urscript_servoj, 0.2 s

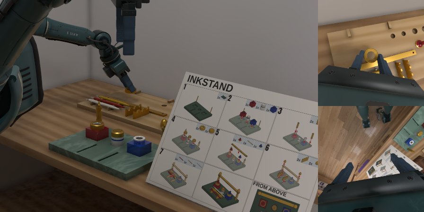R joints 147 33 -106 104 -41 97 -113, 332 -117 401, 0 0 -100, 0 100 0, 110. L joints 66 90 -82 73 -83 42 -4, 443 677 73, 51 14 -85, 26 -97 -1, 40. Torso joints 382. Base. Camera 213 -1132 613, 17 93 -32, 98 -17 3
servoj([2.5581, 0.5833, -1.8448, 1.8104, -0.7188, 1.6920, -1.9788]) # right
rq_move(0) # right
servoj([1.1470, 1.5734, -1.4394, 1.2725, -1.4495, 0.7369, -0.0749]) # left
rq_move(163) # left
set_torso([0.382])
set_base([0.000, 0.000, 0.0000])

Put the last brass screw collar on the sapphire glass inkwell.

servoj([1.1254, 1.6430, -1.4241, 1.4956, -1.4290, 0.7270, -0.1513]) # left
rq_move(186) # left
